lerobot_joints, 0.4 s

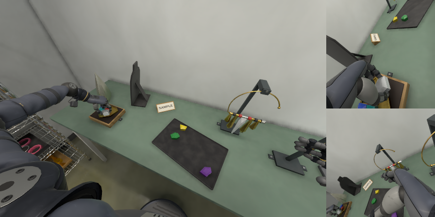R joints -33 44 65 142 -72 64 -115, 334 -279 356, 21 94 -28, 95 -26 -16, 96, tips 15 -12 123, 21 106 124, 4 106 125, -13 107 122, -28 104 102. L joints 64 82 -79 72 128 -60 -74, 477 536 106, -1 -1 -100, -67 75 0, 21, tips 15 -22 125, 15 -72 125, 7 -44 67, -10 -42 59, -21 -40 54. Torso joints 835. Base. Camera 127 26 619, 68 22 -70, 31 -95 0
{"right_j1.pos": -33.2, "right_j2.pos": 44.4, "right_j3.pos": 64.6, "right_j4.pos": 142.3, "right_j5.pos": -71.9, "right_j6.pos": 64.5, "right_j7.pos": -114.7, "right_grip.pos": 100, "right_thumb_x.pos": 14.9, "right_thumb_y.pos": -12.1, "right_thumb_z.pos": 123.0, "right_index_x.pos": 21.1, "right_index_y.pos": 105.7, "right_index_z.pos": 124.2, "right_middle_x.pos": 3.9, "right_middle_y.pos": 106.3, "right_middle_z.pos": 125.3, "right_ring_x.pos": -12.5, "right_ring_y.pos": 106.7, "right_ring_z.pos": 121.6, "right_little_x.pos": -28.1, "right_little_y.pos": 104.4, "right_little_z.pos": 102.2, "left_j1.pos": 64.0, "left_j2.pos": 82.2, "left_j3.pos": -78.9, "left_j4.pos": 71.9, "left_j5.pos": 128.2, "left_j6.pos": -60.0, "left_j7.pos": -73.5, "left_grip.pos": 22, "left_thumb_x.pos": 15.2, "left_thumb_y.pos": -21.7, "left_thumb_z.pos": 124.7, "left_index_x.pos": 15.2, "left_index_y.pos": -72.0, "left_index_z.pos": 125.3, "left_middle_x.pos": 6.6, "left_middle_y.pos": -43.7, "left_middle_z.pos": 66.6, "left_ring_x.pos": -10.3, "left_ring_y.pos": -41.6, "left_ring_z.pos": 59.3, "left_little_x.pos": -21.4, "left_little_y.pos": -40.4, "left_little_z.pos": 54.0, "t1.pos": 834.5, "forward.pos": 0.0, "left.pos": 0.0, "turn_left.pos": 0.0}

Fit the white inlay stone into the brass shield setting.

{"right_j1.pos": -33.2, "right_j2.pos": 44.6, "right_j3.pos": 65.0, "right_j4.pos": 142.3, "right_j5.pos": -71.6, "right_j6.pos": 64.6, "right_j7.pos": -114.4, "right_grip.pos": 100, "right_thumb_x.pos": 14.9, "right_thumb_y.pos": -12.0, "right_thumb_z.pos": 123.1, "right_index_x.pos": 21.1, "right_index_y.pos": 105.6, "right_index_z.pos": 124.3, "right_middle_x.pos": 3.9, "right_middle_y.pos": 106.3, "right_middle_z.pos": 125.3, "right_ring_x.pos": -12.6, "right_ring_y.pos": 106.7, "right_ring_z.pos": 121.6, "right_little_x.pos": -28.2, "right_little_y.pos": 104.3, "right_little_z.pos": 102.2, "left_j1.pos": 69.2, "left_j2.pos": 75.7, "left_j3.pos": -84.9, "left_j4.pos": 52.6, "left_j5.pos": 133.3, "left_j6.pos": -69.4, "left_j7.pos": -87.7, "left_grip.pos": 7, "left_thumb_x.pos": 15.4, "left_thumb_y.pos": -28.3, "left_thumb_z.pos": 123.7, "left_index_x.pos": 15.9, "left_index_y.pos": -66.2, "left_index_z.pos": 124.4, "left_middle_x.pos": 6.6, "left_middle_y.pos": -43.7, "left_middle_z.pos": 67.1, "left_ring_x.pos": -10.5, "left_ring_y.pos": -41.8, "left_ring_z.pos": 59.0, "left_little_x.pos": -20.9, "left_little_y.pos": -39.9, "left_little_z.pos": 54.4, "t1.pos": 832.9, "forward.pos": 0.0, "left.pos": 0.0, "turn_left.pos": 0.0}
